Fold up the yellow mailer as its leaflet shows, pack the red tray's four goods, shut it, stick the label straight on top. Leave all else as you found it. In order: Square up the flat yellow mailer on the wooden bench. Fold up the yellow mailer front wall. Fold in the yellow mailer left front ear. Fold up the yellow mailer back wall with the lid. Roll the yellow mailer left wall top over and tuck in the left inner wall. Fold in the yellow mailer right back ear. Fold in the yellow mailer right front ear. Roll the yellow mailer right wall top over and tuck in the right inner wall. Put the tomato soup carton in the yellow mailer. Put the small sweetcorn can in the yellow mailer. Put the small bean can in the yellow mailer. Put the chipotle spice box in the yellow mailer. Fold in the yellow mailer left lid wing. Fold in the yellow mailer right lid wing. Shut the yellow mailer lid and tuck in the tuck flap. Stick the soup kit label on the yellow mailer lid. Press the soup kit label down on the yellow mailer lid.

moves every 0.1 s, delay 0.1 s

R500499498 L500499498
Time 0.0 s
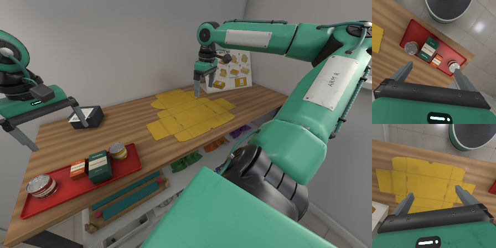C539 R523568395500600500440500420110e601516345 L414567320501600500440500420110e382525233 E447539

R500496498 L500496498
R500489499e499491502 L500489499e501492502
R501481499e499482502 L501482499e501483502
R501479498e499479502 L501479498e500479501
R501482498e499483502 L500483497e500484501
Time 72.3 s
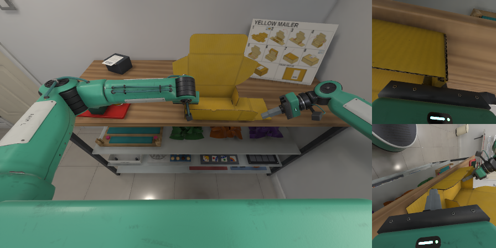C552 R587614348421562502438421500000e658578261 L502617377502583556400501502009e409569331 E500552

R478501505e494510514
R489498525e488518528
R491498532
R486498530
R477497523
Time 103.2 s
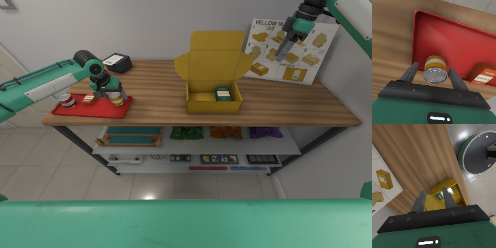C552 R594566386486599500467495406044e635546307 L414615383500597525400500498081e358564294 E500552

L500499499500500500460
L500499499500500500460
L500499499500500500490
L500499499500500500490
L500499499500500500490
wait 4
L500479499
L501459499
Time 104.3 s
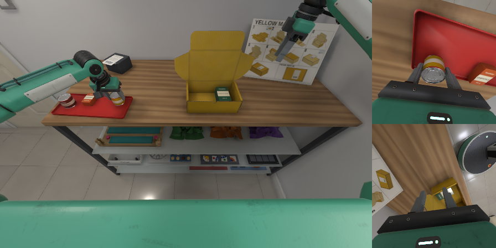C552 R594566386486599500467495406044e635546307 L414614382500597525400500498057e358564294 E500552

L503450499
L507454499e505483508
L518465498
L531477497
L543488495
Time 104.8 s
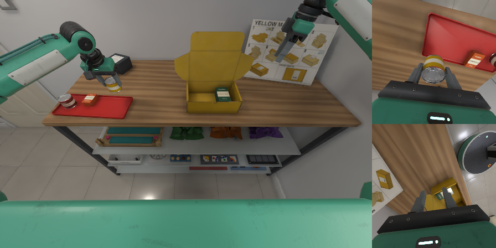C552 R594566386486599500467495406044e635547307 L419593382500597525400500498057e360557297 E500552

L550493495
L553496494e525496528
L553496494e528496527
L553496495e530497527
L553496497e533497527
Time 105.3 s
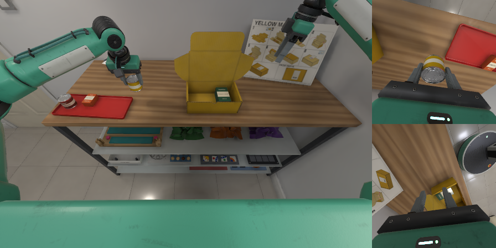C552 R594567386486599500467495406044e635546307 L446590380499597525400500498057e371555310 E500552

L552496499
L552498501
L552498503
L552499505
L551499507e546497521
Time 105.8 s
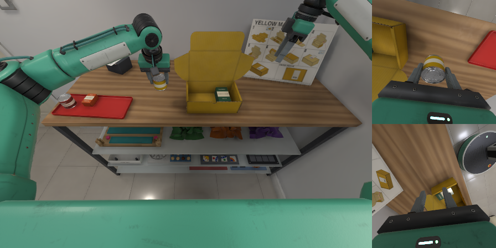C552 R594567386486599500467495406044e635547307 L475590381500597525400500498057e391554324 E500552

L551500508e546496518
L551499509e549495516
L551499509
L551499509
L548501509
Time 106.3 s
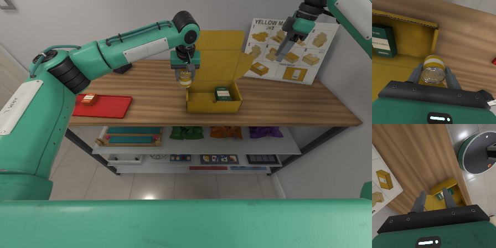C552 R594566386486599500467495406044e635546307 L504589386499597524400500498057e417551333 E500552

L537509509
L524519510
L511530511
L501535511e507518500
L497536508501500500500e504518500
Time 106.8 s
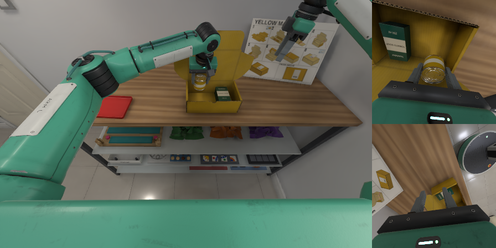C552 R594566386486599500467495406044e634546307 L519600392500597525400500498057e435555336 E500552

L498532505e503517499
L499527501e502514499
L499519500
L499509499
hold
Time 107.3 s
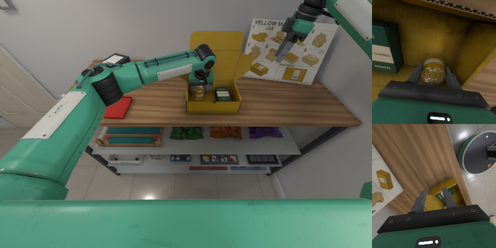C552 R594567386486599500467495406044e635546307 L519616394499597525400500498057e436563336 E500552

L498499499
hold
hold
L499499499
L498499499
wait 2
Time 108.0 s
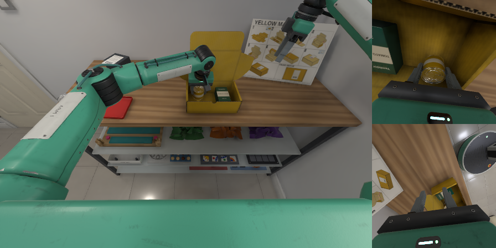C552 R594567386486599500467495406044e635546307 L518616394500597525400500498057e436564336 E500552

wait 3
L499499500500500500504
hold
L499494498501500500510
L499485497501500500508
L499473496
L499461494
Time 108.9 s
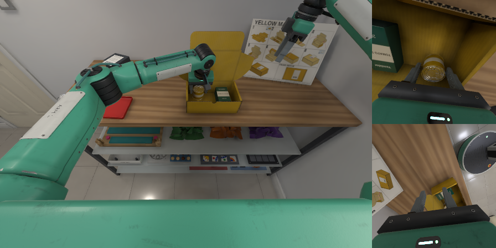C552 R594567386486599500467495406044e635546307 L518613394500597526400500498065e436563336 E500552

L492460492
L480467490
L463479488e465491497
L446490486e449496493
L436496484e440501488
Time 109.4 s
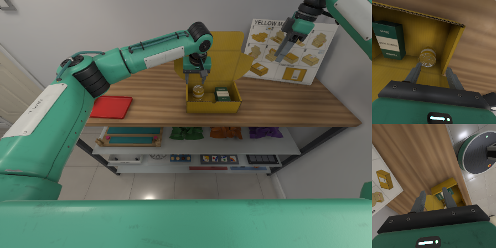C552 R594567386486599500467495406044e634547307 L510596390500597526400500498065e426555335 E500552

L433499483499500500500e438505483
L433499483e440504479
L433499484e443503475
L433499486e445502472
L433500488
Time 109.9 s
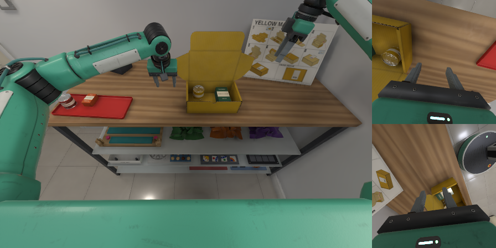C552 R594567386486599500467495406044e635547307 L475595381500596526400500498065e393555325 E500552

L433500491
L432501494
L432501497499500500505
L433501498e465501464
L432500498e469498465
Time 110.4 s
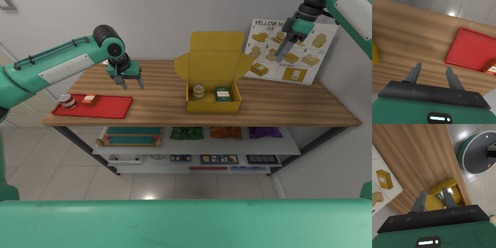C552 R594566386486599500467495406044e635547307 L439595378500597526400500499070e367558306 E500552

L432501498e473499465
L433501498500500500505
L433500498
L433501498
L434500499
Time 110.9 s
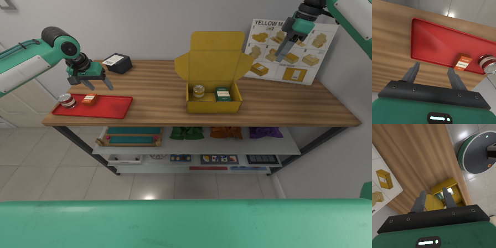C552 R594566387486599500467495406044e635546307 L403596377500597526400501499075e352558286 E500552

L434501498500499501506e489498478
L433500498e491497480
L433500498e493498484
L433500498500500500500
L449500499
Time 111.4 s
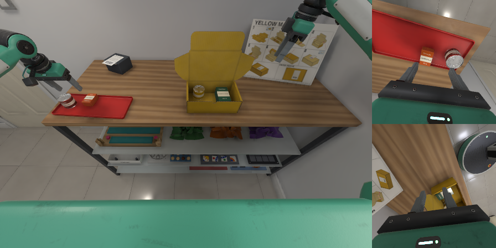C552 R594566387486599500467495406044e635547307 L366597377500597526400500498081e346557272 E500552

L476500499
hold
hold
L502498499
hold
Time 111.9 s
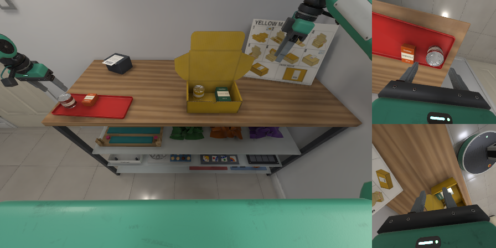C552 R594566387486599500467495406044e635546307 L352597377500597526400500498081e345557270 E500552

hold
L502498499
L503498499
hold
hold
hold
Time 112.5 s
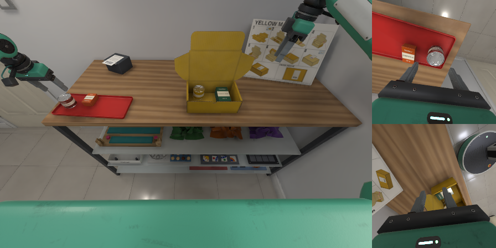C552 R594566387486599500467495406044e635546307 L353597377500597526400500498081e345557270 E500552

L501513500
L500526501
L500530501
L500526500
L501524499
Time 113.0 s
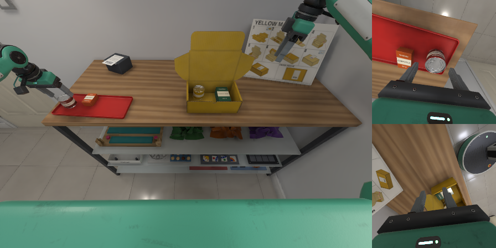C552 R594566387486599500467495406044e635546307 L353607378500597525400500498081e345560270 E500552

L500521498
L500512499
L500503499
L501499499
L501498499500500500460
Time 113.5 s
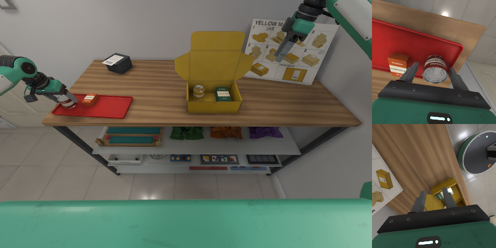C552 R594566387486599500467495406044e635546307 L353615378500597526400500498081e345562270 E500552

L501498499500500500460
L501498499500500500460
L501499499500500500490
L500499499500500500490
L500499499500500500490
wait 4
L501478499
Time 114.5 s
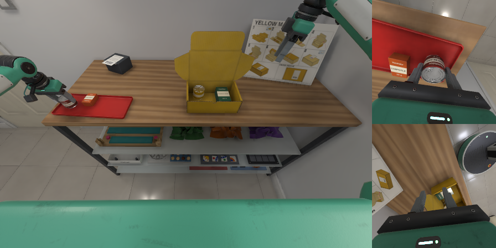C552 R594566387486599500467495406044e635546307 L353615378500597525400500498057e345562270 E500552

L501457500e501488504
L504448500
L510452499
L524466499
L537480500
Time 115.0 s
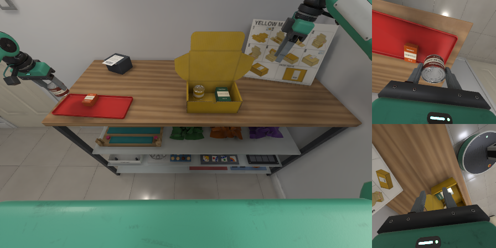C552 R594566387486599500467495406044e635547307 L356594378500597526400500498057e346557272 E500552

L548491500
L554495499
L557497499e507498518
L557497499e510497521
L557497499e512498523
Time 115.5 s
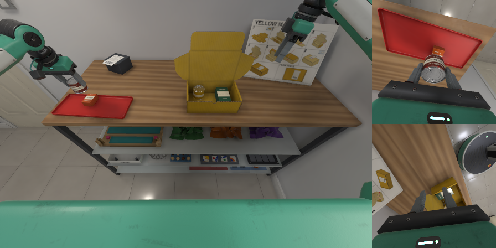C552 R594566387486599500467495406044e635547307 L383591378500597525400500498057e348556278 E500552

L557498499
L556498499
L556497499501500500500
L557497499e520498531
L557497499e524497532
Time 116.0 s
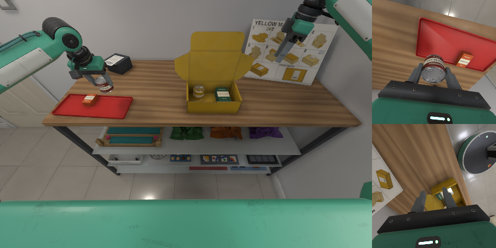C552 R594567386486599500467495406044e635547307 L414591378499597526400500498057e355556291 E500552

L556497499e526498533
L556497499e529499533
L556497499e532497533
L556497499e535497533
L556497499e536499531
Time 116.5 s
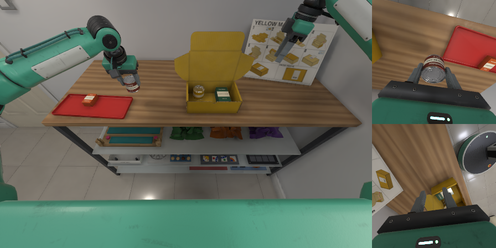C552 R594567386486599500467495406044e635546307 L444590378499597525400500498057e369554308 E500552

L556498499e539497530
L556499499
L556499498
L555499498
L555499498e546498522
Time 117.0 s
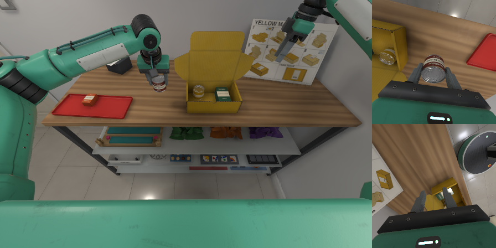C552 R594567386486599500467495406044e635546307 L475589378499597525400500498057e390553323 E500552

L555499498e549496520
L556499498e550495517
L555500498
L553500498
L546505498
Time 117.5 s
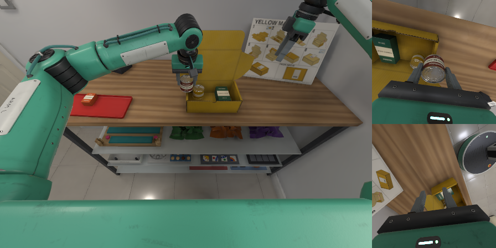C552 R594566386486599500467495406044e635546307 L505589377499597525400500498057e416550333 E500552

L537513498
L521527499
L506537499e507518501
L499540499
L498536499
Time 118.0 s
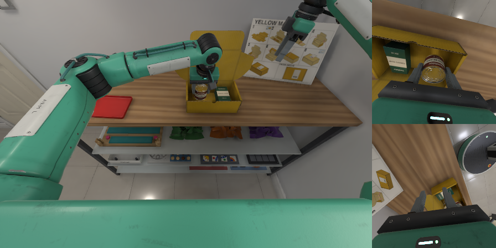C552 R594566386486599500467495406044e634546307 L519603377499597525400500498057e430556336 E500552

L499529498
L499520498
L499510498
L499502499
L499499499
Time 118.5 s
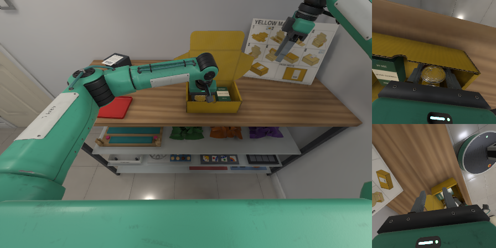C552 R594566386486599500467495406044e635546307 L519615377500597525400500498057e430564335 E500552

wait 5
L499499499501500500505
hold
L498494499500500500510
L498483499500500500508
L498470499
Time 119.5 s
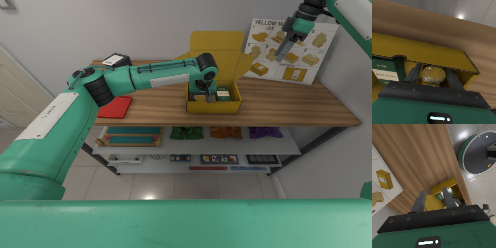C552 R594566386486599500467495406044e635546307 L519614377500597525400500498067e430564335 E500552

L497460498501501501500e501477501
L488461499500505501500
L472471499500511501500
L454484500499518501500
L440492500498524501500
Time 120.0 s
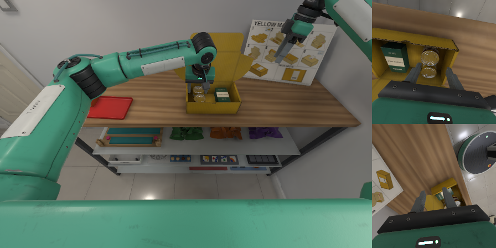C552 R594568386486599500467495406044e634547307 L513599377501597526400499506065e423556335 E500552

L433497499498528501500e435504481
L433498498498529501500e436503476
L433498498498528501500e442505473
L433499499498528501500e449505472
L432500500498527501504e453503470
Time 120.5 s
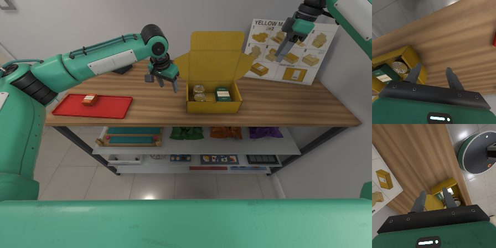C552 R594567386486599500467495406044e635547307 L479595377511597521416498554065e391556324 E500552

L432500501498524501500
L432500502499521501504
L432501503499519502500
L432501503499519502505
L433500503499519501500e478500476
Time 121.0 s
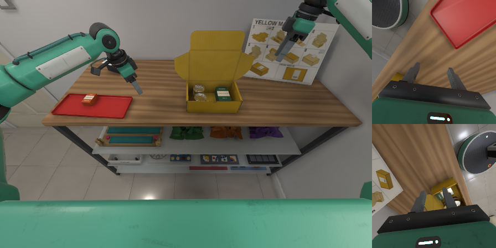C552 R594566386486599500467495406044e635546307 L442595378517598512446498584073e368558306 E500552

L432501503499519501505e481497478
L432501504500519501500
L432501504500519501504
L432501503499519501500
L432501503499519501505
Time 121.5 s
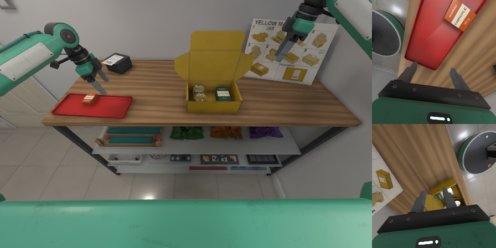C552 R594566386486599500467495406044e635546307 L405596381519598505480499598087e357558294 E500552

L433500504499519501500e499497498
L448500502500514502500e500495500
L475499500500507501500
L495499500500502501500
hold
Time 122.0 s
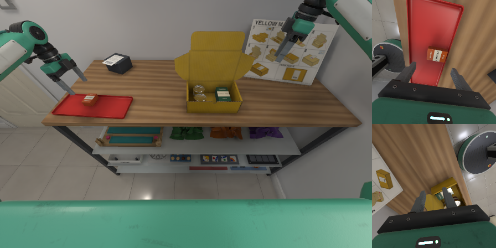C552 R594566386486599500467495406044e636546307 L376597382519598499507500600092e356557291 E500552

L502499499
L500510500
L498531504500501501500
L498544505
L499544503
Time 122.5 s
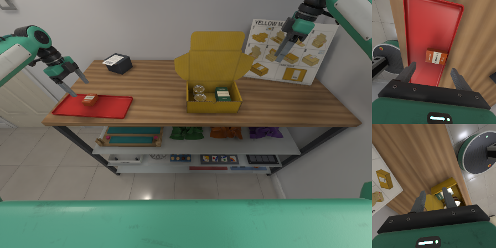C552 R594566387486599500467495406044e635546307 L376604384517598499508500600092e356560292 E500552

L500531501501500501500
L500513499
hold
hold
L500499499500500500460
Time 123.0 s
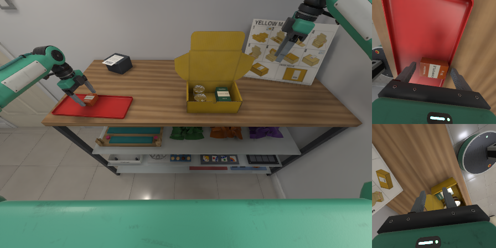C552 R594566386486599500467495406044e635546307 L376617385516599499508500600092e357565292 E500552

L500499499500500500460
L501499499500500500460
L501498499500500500460
L501498499500500500490
L500498499500500500490
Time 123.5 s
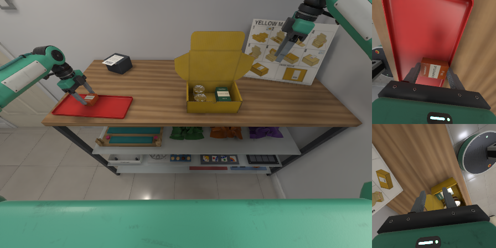C552 R594566386486599500467495406044e635546307 L376617385516599499508500600068e357565292 E500552

L500499499500500500490
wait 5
L501478499e502490505
L502458499e502484505
L504449499e503481507
L509455498
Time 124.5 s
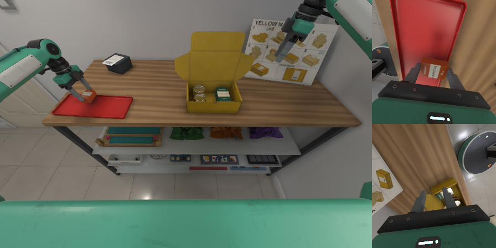C552 R594567386486599500467495406044e635547307 L376609385516599499508500600068e357561292 E500552

L522467498
L535481496
L546490495500499500500
L552495494
L554497493500499500500e509500512
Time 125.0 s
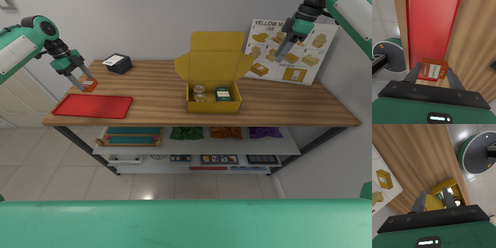C552 R594567386486599500467495406044e635547307 L390594383516599499508500600068e358557295 E500552

L554497493e511498514
L554496494500499499500e513499516
L555497494500499499500
L554498493
L554498493500499500500
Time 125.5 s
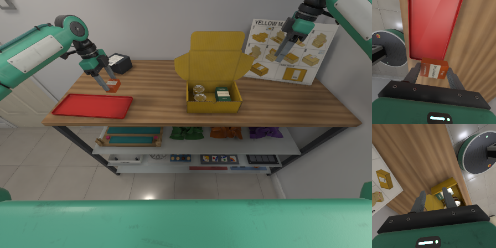C552 R594566386486599500467495406044e635546307 L419593381516599499506500600068e364556302 E500552

L554497493
L554497494e524497523
L554497495500499499500
L554497495
L554498496
